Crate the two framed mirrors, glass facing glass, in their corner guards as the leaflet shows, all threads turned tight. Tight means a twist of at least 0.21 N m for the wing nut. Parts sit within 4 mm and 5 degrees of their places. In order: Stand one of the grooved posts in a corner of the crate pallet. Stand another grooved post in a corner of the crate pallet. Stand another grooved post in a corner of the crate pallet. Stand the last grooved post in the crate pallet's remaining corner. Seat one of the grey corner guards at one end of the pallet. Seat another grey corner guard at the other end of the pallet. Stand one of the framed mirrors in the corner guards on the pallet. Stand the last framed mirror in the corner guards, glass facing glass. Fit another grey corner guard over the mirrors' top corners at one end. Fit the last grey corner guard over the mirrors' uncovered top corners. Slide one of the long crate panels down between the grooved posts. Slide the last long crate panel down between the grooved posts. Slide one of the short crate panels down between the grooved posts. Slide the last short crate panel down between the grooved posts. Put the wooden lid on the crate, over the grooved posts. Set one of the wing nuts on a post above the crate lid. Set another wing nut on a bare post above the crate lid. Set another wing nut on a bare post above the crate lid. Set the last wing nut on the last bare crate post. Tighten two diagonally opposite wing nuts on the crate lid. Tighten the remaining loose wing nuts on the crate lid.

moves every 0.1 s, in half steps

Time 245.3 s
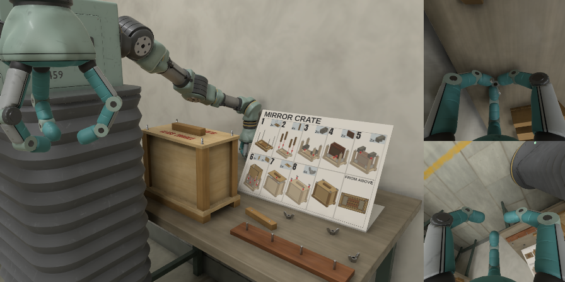C516 R457528347500600500532500595037t500474633i523513633m477513633e391477323 L542618599500600500457500410010t500515632i510494632m490494632e485535567

L497476497i496502498
L497450492500502500500
L495416474500510500500
L490392453500520500500e442450551
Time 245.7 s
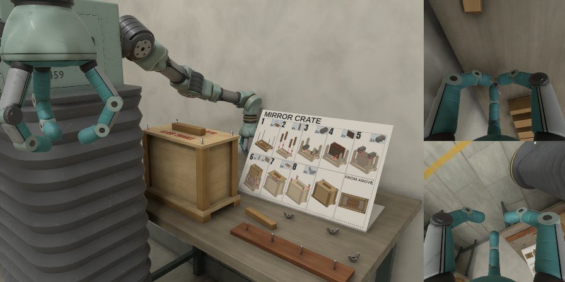C516 R457528347500600500532500595037t500474633i523513633m477513633e391477323 L542609596500600500454500411010t500515632i510494632m489493632e480531571

L488374436500526500500e440438550
L486366430500530500500e456420548
L487362427500530500500e473400543
L489364423499532502500e481402533
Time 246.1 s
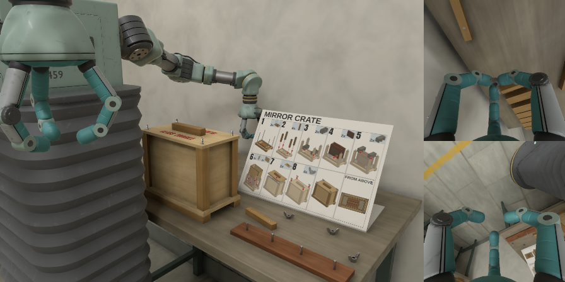C516 R457528347500600500532500595037t500474633i523513633m477513633e391477323 L540586584501600501439501420010t500515632i510494632m489493632e471518580

L489364423497532501500e493414523
L488364425497532501500e498418516
L488362425497532501500e505424510
L487366420499532502500e509432505
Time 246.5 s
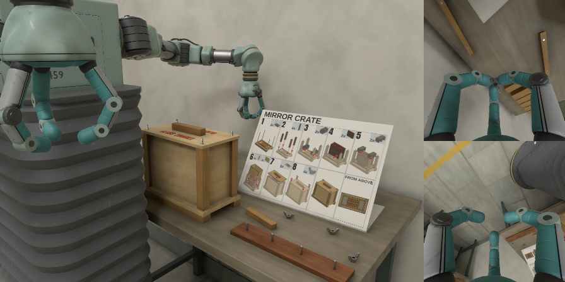C516 R457528347500600500532500595037t500474633i523513633m477513633e391477323 L538563571500600500425500434010t500515632i510494632m489493632e468503584

L486376407499534502500e520446499
L483392393500534500500e528462494
L481420375500534500500
L480448362500534500500
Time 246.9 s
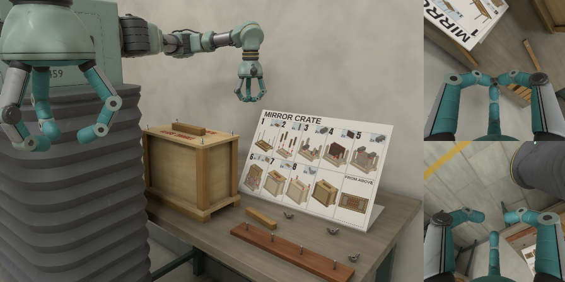C516 R457528347500600500532500595037t500474633i523513633m477513633e391476323 L536545552501600501413501451010t500515632i510494632m489493632e472495584

L478474355499534502500e564492477
L478488350497532501500e577504467
L476494348497532501500
L476494348498530499500
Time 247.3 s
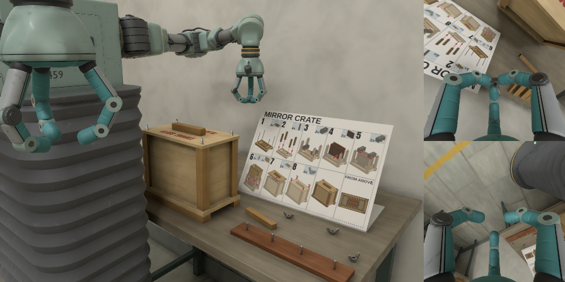C516 R457528347500600500532500595037t500474633i523513633m477513633e391477323 L532543525500600500405500469010t500515632i510494632m489493632e484495579

L476496350500532500500
L476496350497530501500i497503498m503503498
L476496350497532501500
L476496348497530501500
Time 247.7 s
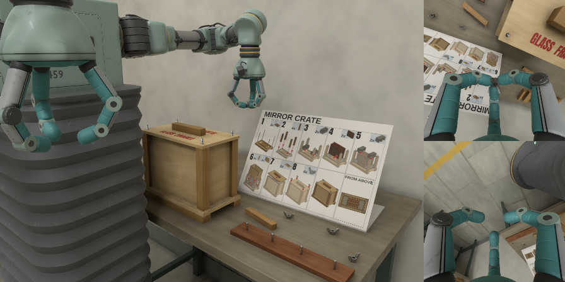C516 R457528347500600500532500595037t500474633i523513633m477513633e391477323 L529543498500600500401500488010t500515632i510494632m489494632e503492567

L476498348500532500500
L476498348500532500500
L476496350498532499500e594480358
L476496350498530499500
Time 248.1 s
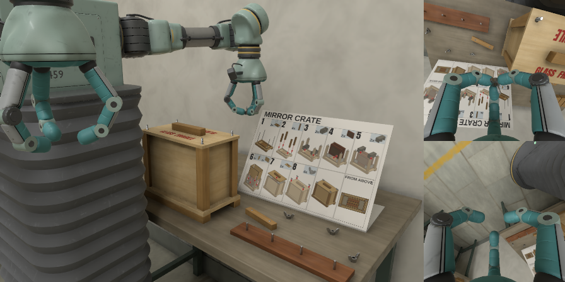C516 R457528347500600500532500595037t500474633i523513633m477513633e391477323 L525543471500600501400500507010t500515632i510494632m489494632e522489544

L476496350498530499500
L476496348498532499500
L476496348497532501500
L476496350497532501500
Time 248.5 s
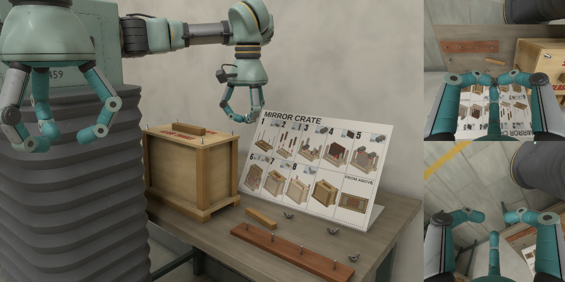C516 R457528347500600500532500595037t500474633i523513633m477513633e391476323 L521543444500600500404500526010t500515632i510494632m489494632e533486517

L476498350498530499500e517484342
L477498352498530499500
L480496362498528499500
L480496379498526499500
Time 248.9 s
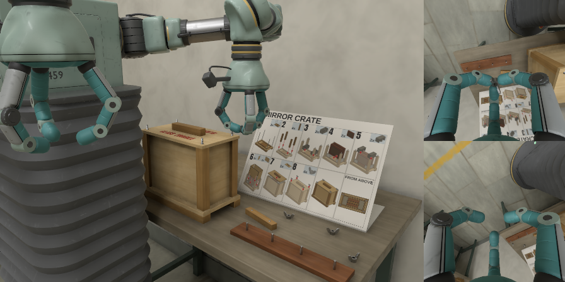C516 R457528346500600500532500595037t500474633i523513633m477513633e391477323 L518543418500600500410500543010t500515632i510494632m489494632e535483489

L485496409498520499500
L489498438498514499500
L494498470
L497498490
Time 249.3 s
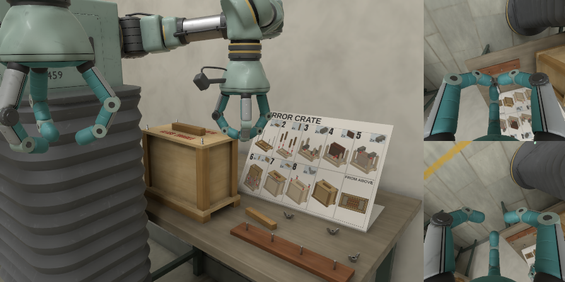C516 R457528346501600500532500595037t500474633i523513633m477513633e391477323 L516543407500600500414500550010t500515632i510494632m489494632e533482476

hold
hold
hold
hold
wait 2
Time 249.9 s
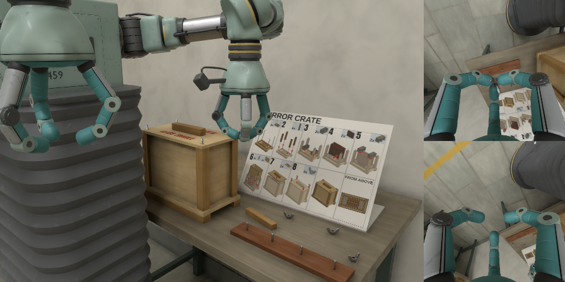C516 R457528346500600500532500595037t500474633i523513633m477513633e391477323 L516543407500600499414500550010t500515632i510494632m489494632e533482476

L500498504t500496498i497503499m503504498
hold
hold
hold
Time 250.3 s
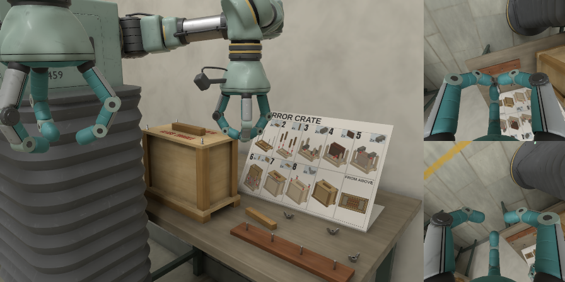C516 R457528346500600500532500595037t500474633i523513633m477513633e391477323 L516543407500600499414500550010t500515632i510494633m489494632e533482476

hold
B500499503
B501497511
B502494523
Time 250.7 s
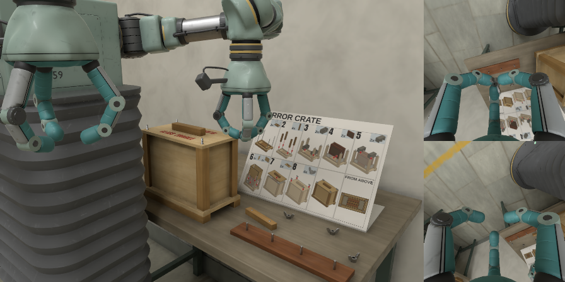C516 R459528347501600500530500595037t500474633i523513633m477513633e392477322 L517543409500600499412500548010t500515632i510494633m489494632e532482477

B503491535
B504487546
B505485556
B506483564
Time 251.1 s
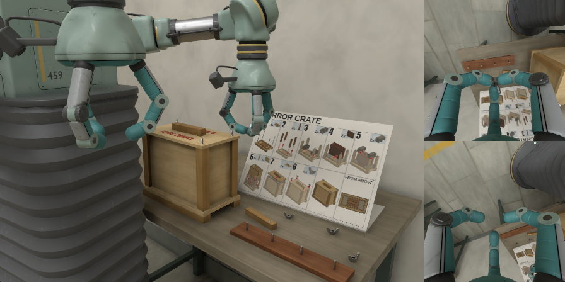C516 R473528351500600500516500599037t500474633i523513633m477513633e408477317 L521543420500600500407500535010t500515632i510494633m489494632e527482489

B507481571
B508479577
B508479580
B508478581
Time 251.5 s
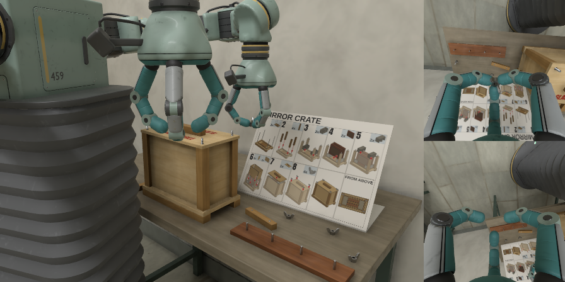C516 R493528360500600500494500600037t500474633i523513633m477513633e437477313 L525543439500600500401500514010t500515632i510494633m489494632e516483507

B508479580
B508479577
B507481572
B506482566
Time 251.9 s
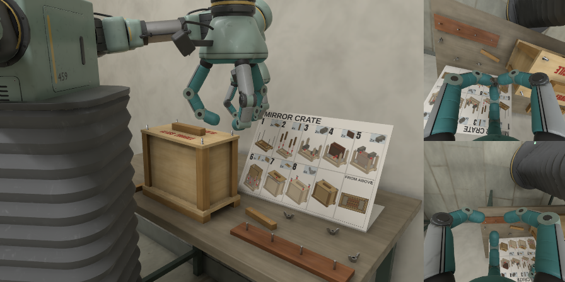C516 R510528374500600500472500596037t500474633i523513633m477513633e466477316 L524543457500600500400500492010t500515632i510494633m489494632e500483522

B505485557
B504487547
B504490537
B503493525
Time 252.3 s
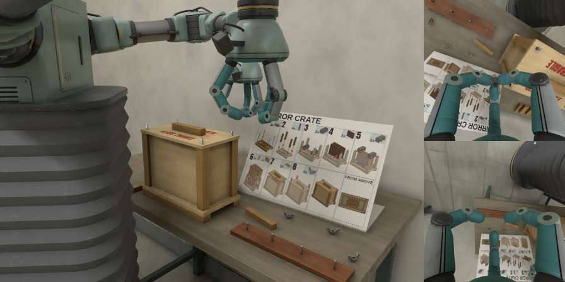C516 R519528383500600500460500592037t500474633i523513633m477513633e484477321 L522543468500600500402500479010t500515632i510494633m489494632e488482530

B501497513
B500499507
B500499513
B501498525
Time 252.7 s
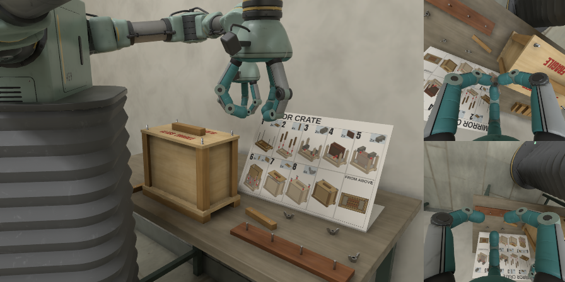C516 R520528387500600500457500590037t500474633i523513633m477513633e489477323 L520543472500600500403500475010t500515632i510494633m489494632e485482532

B501497537
B501496548
B502496558
B502495567
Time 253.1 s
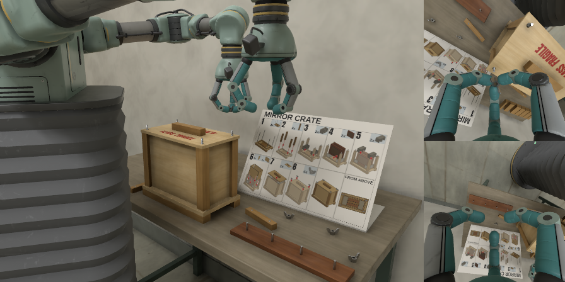C516 R527528403500600501444500583037t500474633i523513633m477513633e503477334 L514543487500600500408500461010t500515632i510494633m489494632e471482541

B502494573
B502494577
Li497503497 B503494580
B503494580
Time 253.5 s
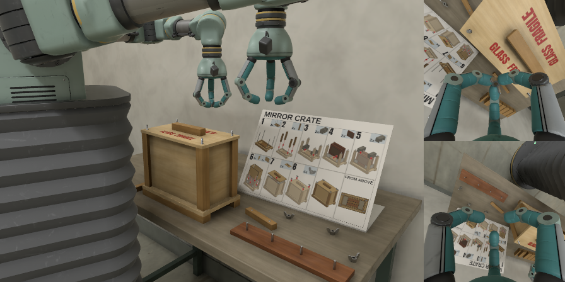C516 R531528430500600500427500568037t500474633i523513633m477513633e523477357 L499543509501600500419500441010t500515632i510494633m489494632e447482551

B502494578
B502494574
B502494569
B502495562
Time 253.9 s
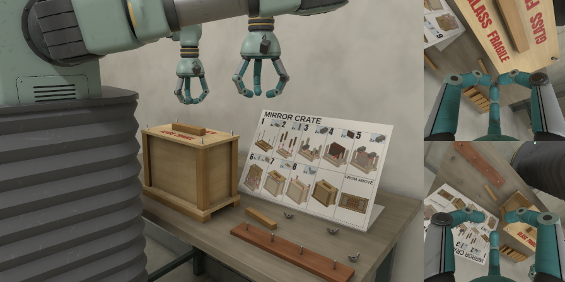C516 R529528455500600500414500551037t500474633i523513633m477513633e537477382 L482543526501600500433500426010t500515632i510495632m489494632e421482556

B501496552
B501497541
B501498530
B501499518
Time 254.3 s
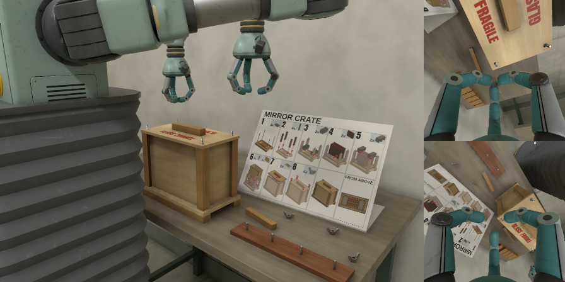C516 R526528468500600500409500541037t500474633i523513633m477513633e543477399 L471543533501600500442500419010t500515632i510495632m489494632e405482556

hold
hold
hold
hold
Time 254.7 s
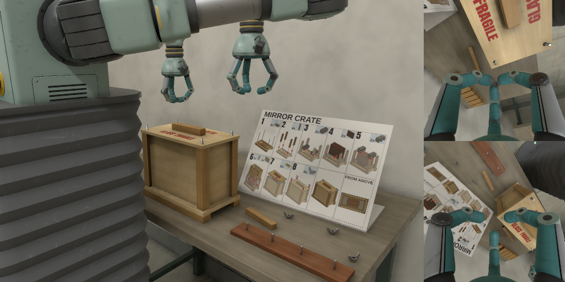C516 R526528468500600500409500541037t500474633i523513633m477513633e543477400 L471543533501600500442500418010t500515632i510495632m489494632e404482556

hold
hold
L496500499500480500500
L496502499500456500500
L497506497500430500500
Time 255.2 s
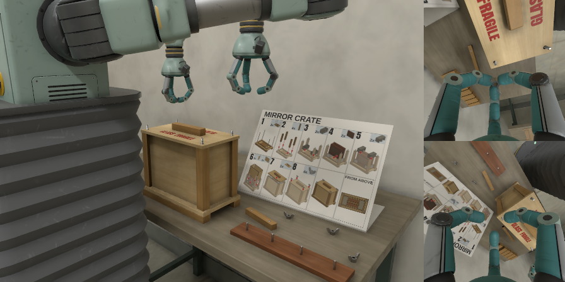C516 R526528468500600500409500541037t500474633i523513633m477513633e543477400 L471544533500600500451500413010t500515632i510495632m489494632e404483556

L497506497500412500500
L497508497500402500500
L497508497500398500500
Re500504504 L497508497500398500500e506536500
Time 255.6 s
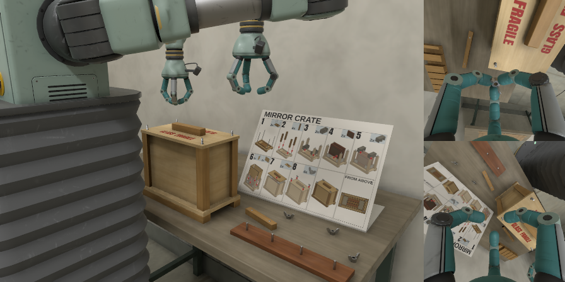C516 R526528468500600500409500541037t500474633i523513633m477513633e543477400 L471545533500600500505500400010t500515633i510495632m489494632e404487556

L497508497500396500500e506540500
L497508497500396500500
L497508497500396500500
L497508497500398500500
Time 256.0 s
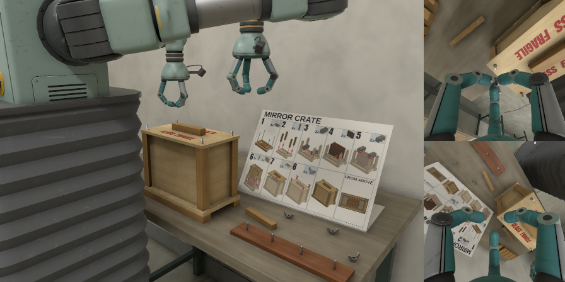C516 R526528468500600500409500541037t500474633i523513633m477513633e544477400 L471547532500600500564500423010t500515633i510495632m489494632e405493556

L497508497500398500500
L497508497503398499500i498503498
L495508496502396501500
L497508497500396500500e507542494
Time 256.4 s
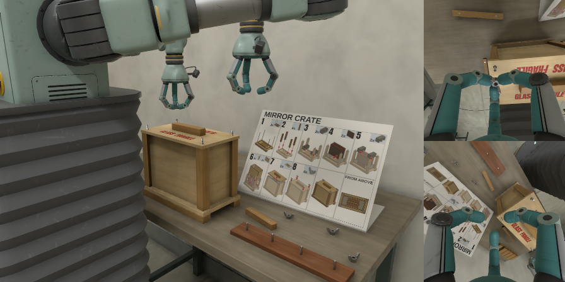C516 R526528468500600500409500541037t500474633i523513633m477513633e544477400 L471549532500600501597500475010t500515633i510495632m489494632e405499556

L497508497500396500500
L497510497500396500500
L497512497502398501500e504526495
L498514495502398501500e504522495
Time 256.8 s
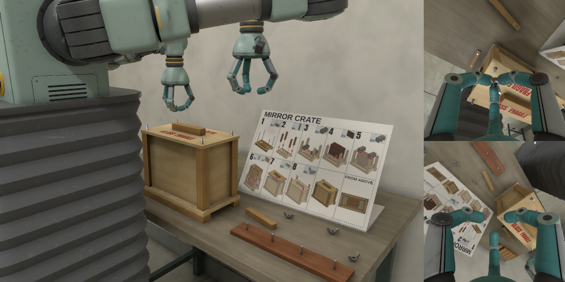C516 R526528468500600500409500541037t500474633i523513633m477513633e544477400 L471551532500600500593500538010t500515633i510495632m489494632e406505555

L498516495503402499500e503514497
L497520497501420498500e501518496
L496522499500444500500e499516497
L498516499500470500500e501510498
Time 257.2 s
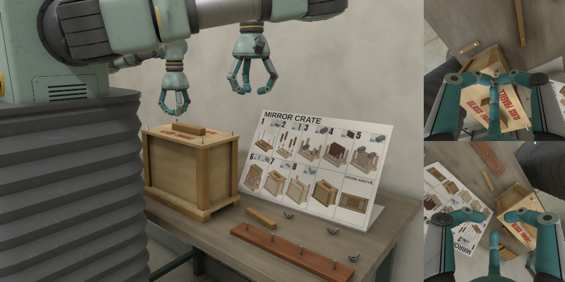C516 R526528468500600500409500541037t500474633i523513633m477513633e544477400 L471555531500600501563500578010t500515633i510495632m489494632e405508554

hold
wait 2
L496496499500500500500
L496498499
L496502499501500498500
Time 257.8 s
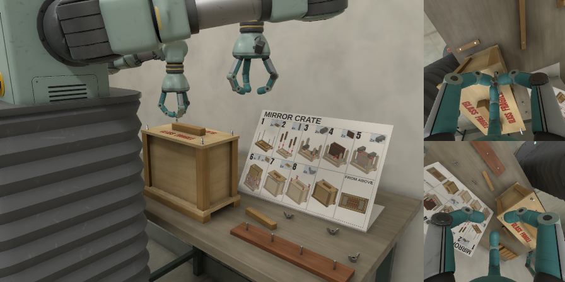C516 R526528468500600500409500541037t500474633i523513633m477513633e544477400 L471556531499600501558500581010t500515633i510495632m489494632e405508554

L496508500
L496510500500500496500
L497510501
L498510499
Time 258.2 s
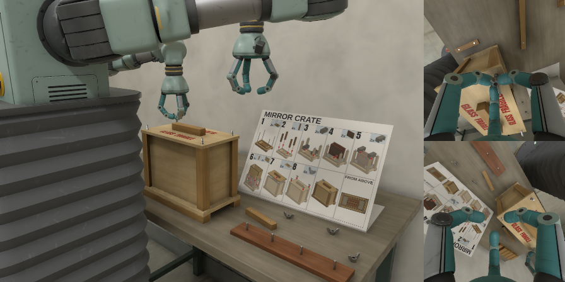C516 R526528468500600500409500541037t500474633i523513633m477513633e544477400 L470558531501600501558499581010t500515633i510495632m489494632e404510554

L498510499
L496512499
L496510499
L496508499
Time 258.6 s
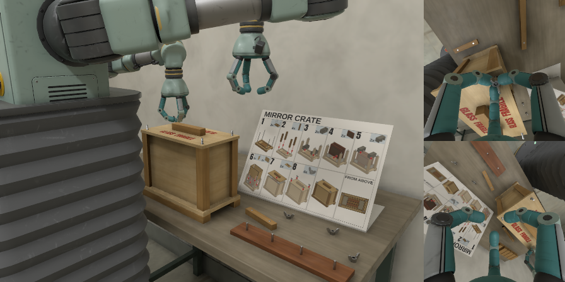C516 R526528468500600500409500541037t500474633i523513633m477513633e544477400 L470560531501600501558499581010t500515633i510495632m489494632e404512554

hold
hold
hold
L498498499502528501500
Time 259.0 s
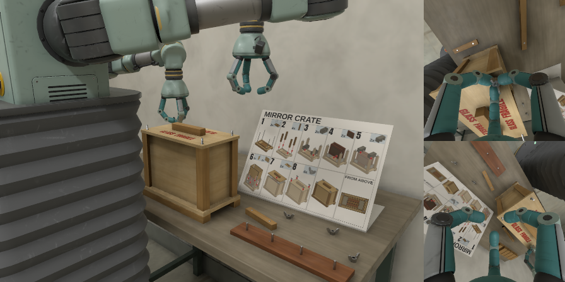C516 R526528468500600500409500541037t500474633i523513633m477513633e544477400 L470561531501600501558499581010t500515633i510495632m489494632e404512554

L498498499501558503500
L497498501502594501500
L497498501500614500500
L497498503500628500500
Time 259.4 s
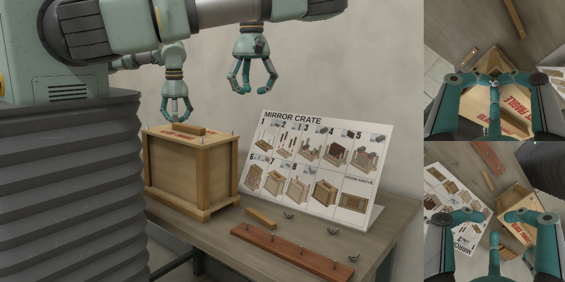C516 R526528468500600500409500541037t500474633i523513633m477513633e544477400 L470561532501600501589499546010t500515633i510494632m489495632e404508555

L497498503500632500500e500468504
L499498504500634500500
L499498504500634500500
L499498502500634500500
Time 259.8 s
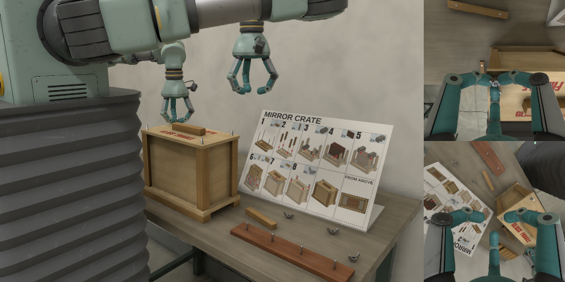C516 R526528468500600501409500541037t500474633i523513633m477513633e544477400 L471561532501600500594499467010t500515633i510494632m489495632e403501556

L499498502500634500500
L501498503498634499500i499504498
L502498501498634499500e504476500
L502498501498634499500
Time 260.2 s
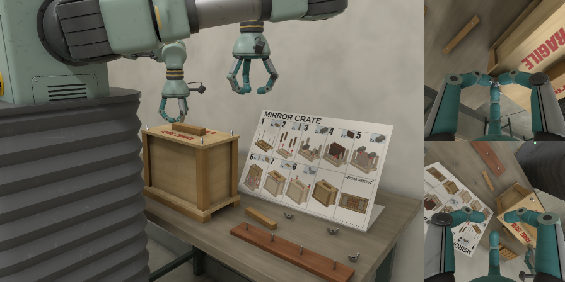C516 R526528468500600500409500541037t500474633i523513633m477513633e544477400 L471561532501600499540499409010t500515633i510494632m489495632e404495556

L502498501500634500500
L503498499500634500500
L501498498501634498500
L501498498501634498500
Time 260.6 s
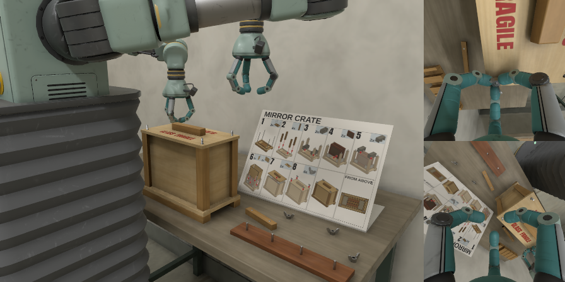C516 R526528468500600500409500541037t500474633i523513633m477513633e544477400 L471561532500600499461499408010t500515633i510494632m489495632e406490555

L501498498500634500500
L501498496500634500500t500495497i499504499m504501498e515480493
L500498496500626500500
L499498497500588500500
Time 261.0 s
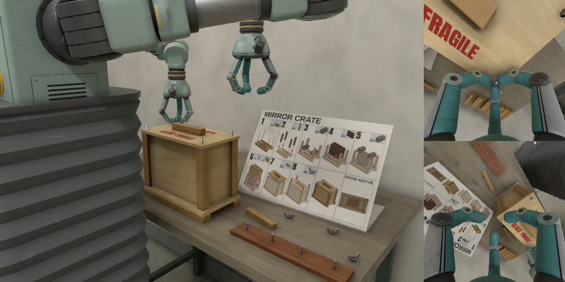C516 R526528468500600500409500541037t500474633i523513633m477513633e544477400 L472561532499600499406499465010t500515633i510494632m489495632e407485555

L499498497500546500500
hold
hold
hold
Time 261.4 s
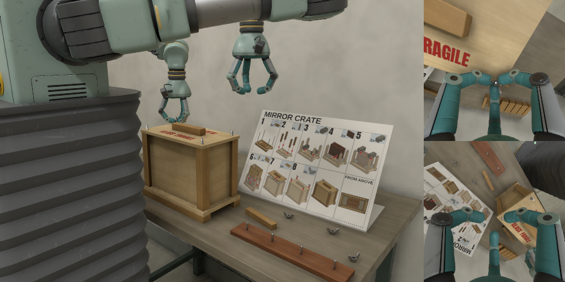C516 R526528468500600500409500541037t500474633i523513633m477513633e544477400 L472561532499600499401499484010t500515633i510495632m490495632e408484554

Ri499500500m501500500 Lt500496498i498503499m502501499
Rt500503498i495498498m505498498 Lt500499499i499501499m501500499
Rt500502500i498499500m502499500 Lt500501500i501500500m499500500
Rt500504498i494497497m506497497 Lt500502500i502499500m498499500
Rt500500501i501500501m499500501 Lt500503500i504498500m497498500
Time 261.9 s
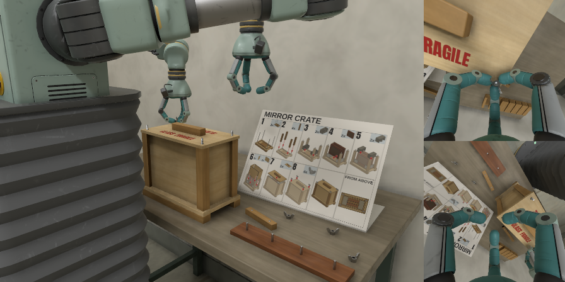C516 R526528468500600500409500541030t500476632i520512632m480512632e544477400 L472561532499600499401499484012t500517633i511494632m488494632e408484554

Lt500504500i505498500m496497500
Lt500512500i511493500m489493500
Lt500509500
Lt500505499
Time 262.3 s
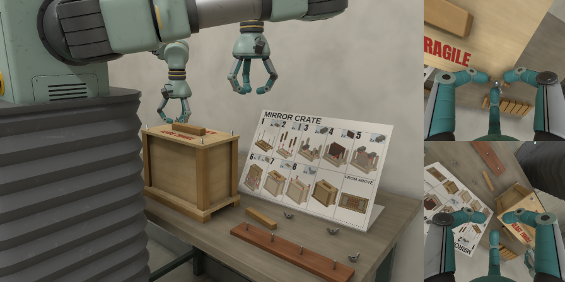C516 R526528468500600500409500541032t500476633i521512633m479512633e544477400 L472561532499600499401499484032t500527633i520489632m480489632e408484554

hold
Lt500499500
hold
R498500499 L498494499
R505518498500498500500 L498478499
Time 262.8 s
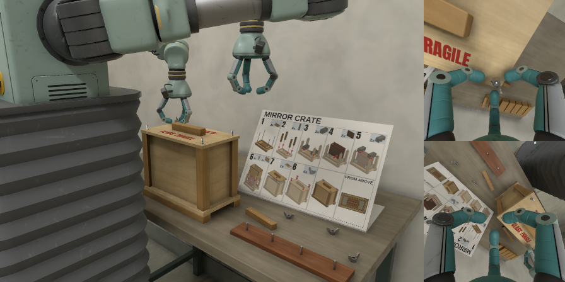C516 R526529468500600501409500541032t500476633i521512633m479512633e544477400 L472561532499600499401499484037t500527633i523487632m477487632e408484554

R513542499500496500500 L493458502500496500500
R527576497500492500500 L477440510500484500500e478458502
R536602496500488500500 L455428523500470500500
R544624495500486500500 L428418537500452500500
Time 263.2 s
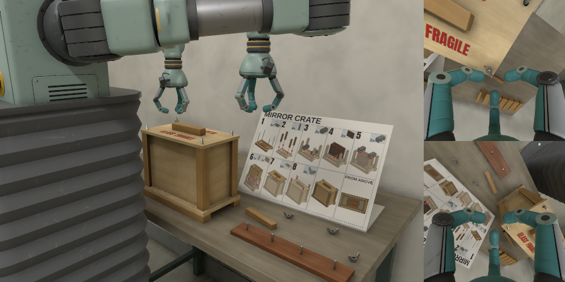C516 R531543468500600500407499536032t500476633i521512633m479512633e545484399 L467551534499600500404499473037t500527633i523487632m477487632e404478555

R546632496501486498500 L410410545500440500500
R548638497501486498500 L399410552502432501500
R548640497501484498500 L393414556502428501500
R551642496500484500500 L388426558500426500500
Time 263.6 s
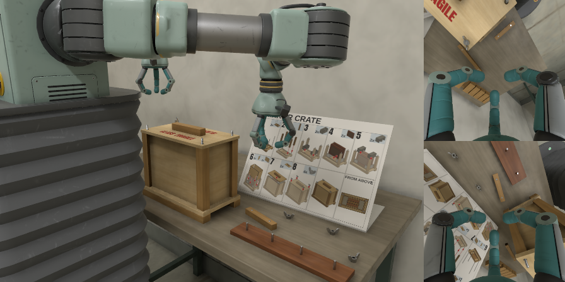C516 R540568468500600500404500527032t500476633i521512633m479512633e545497398 L450535544500600500423500436037t500527633i523487632m477487632e384470557

R551642496501484498500 L383438560500426500500
R551640496501486498500 L375458564500426500500
R551638496501486498500 L372474567501426503500
R546626496501486498500 L369488568501428503500
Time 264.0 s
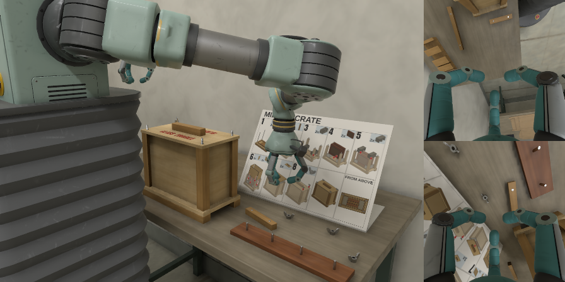C516 R550593467500600499402500518032t500476633i521512633m479512633e543510400 L428528556500600500459500409037t500527633i523487632m477487632e360469556

R539610498501488498500 L372494567502430501500
R529580498503492499500 L380498562500434500500
R520554499503494499500 L391498555500440500500
R510526497 L415498543500454500500
